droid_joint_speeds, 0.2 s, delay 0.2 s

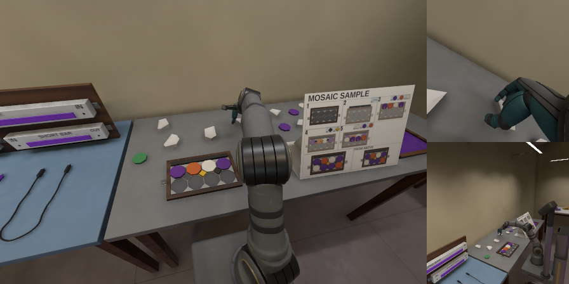R joints -16 21 -35 87 27 36 -7, 601 -80 907, 13 14 -98, 94 -32 7, 18, tips 12 18 104, 13 61 105, 6 36 62. Torso joints 368. Base. Head -12 44. Camera 20 141 1345, 70 -15 -69, -21 -98 0

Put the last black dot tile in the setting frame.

[0.42, 0.68, -0.16, -0.94, 0.11, 0.42, 0.73, 0.78, 0.000, 0.000, 0.000, 0.000, 0.000, 0.000, 0.000, 0.000, 0.000, 0.000, 0.000, 0.000, 0.00, 0.00, 0.00]
